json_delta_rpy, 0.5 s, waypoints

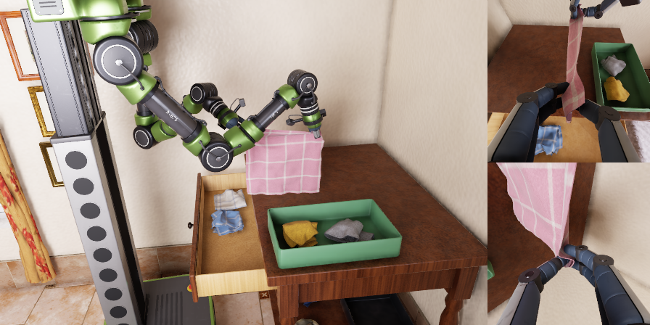R 674 -38 1065, 33 66 -68, -7 73 68, 0, tips 0 -5 146, 12 1 147, -12 5 147. L 458 -12 1053, 74 -2 -67, -9 -99 -7, 0, tips 0 -1 139, 12 -6 145, -12 -6 144. Base. Camera 256 -1214 1542, 12 89 -43, 99 -16 -5

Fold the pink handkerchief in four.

{"right": {"position": {"x": -2.1, "y": 1.4, "z": -11.9}, "rotation": {"roll": -4.5, "pitch": -0.3, "yaw": 2.7}, "thumb": {"thumb_x": 0.0, "thumb_y": 30.9, "thumb_z": -22.0}, "index": {"index_x": 0.0, "index_y": -26.0, "index_z": -16.0}, "middle": {"middle_x": 0.0, "middle_y": -26.9, "middle_z": -16.0}}, "left": {"position": {"x": -12.3, "y": -4.9, "z": -1.5}, "rotation": {"roll": -2.0, "pitch": 2.5, "yaw": -0.5}, "thumb": {"thumb_x": 0.0, "thumb_y": -17.9, "thumb_z": -10.9}, "index": {"index_x": 0.0, "index_y": 19.1, "index_z": -10.8}, "middle": {"middle_x": 0.0, "middle_y": 18.0, "middle_z": -9.0}}, "base": {"forward": -0.1, "left": 0.1, "turn_left": 0.0}}
